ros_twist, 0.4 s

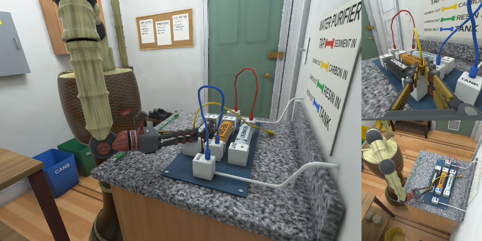R 601 -7 88, 50 86 -9, 87 -50 2, 14. Base. Camera 955 -460 357, -62 70 -36, 76 64 -6

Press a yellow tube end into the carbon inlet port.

twist: {linear: {x: 0.000, y: 0.000, z: -0.009}, angular: {x: 0.00, y: 0.00, z: 0.00}}
gripper: {position: 0.000}
cmd_vel: {linear: {x: 0.000, y: 0.000}, angular: {z: 0.000}}
